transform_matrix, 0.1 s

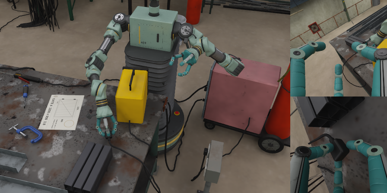R 751 -44 817, 51 37 -78, -71 -32 -62, 32, tips 0 -20 144, 24 13 146, -22 12 146. L 493 252 1132, 91 -40 -7, -40 -91 10, 62, tips 0 39 147, 34 -19 147, -33 -19 147. Camera 1711 428 2003, -72 -20 -66, -28 96 1
right matrix: 0.479 -0.713 0.512 0.751 -0.872 -0.323 0.367 -0.044 -0.096 -0.623 -0.776 0.817; gripper: 0.032; thumb: 0.000 -0.020 0.144; index: 0.024 0.013 0.146; middle: -0.022 0.012 0.146
left matrix: 0.108 -0.395 0.912 0.493 0.067 -0.913 -0.403 0.252 0.992 0.104 -0.072 1.132; gripper: 0.062; thumb: 0.000 0.039 0.147; index: 0.034 -0.019 0.147; middle: -0.033 -0.019 0.147

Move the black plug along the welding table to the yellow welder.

right matrix: 0.392 -0.752 0.531 0.707 -0.914 -0.254 0.316 -0.088 -0.103 -0.609 -0.787 0.822; gripper: 0.016; thumb: 0.000 -0.014 0.142; index: -0.007 0.004 0.130; middle: 0.008 0.006 0.131
left matrix: 0.107 -0.395 0.912 0.492 0.065 -0.913 -0.403 0.251 0.992 0.103 -0.071 1.132; index: 0.034 -0.020 0.147; middle: -0.033 -0.020 0.147
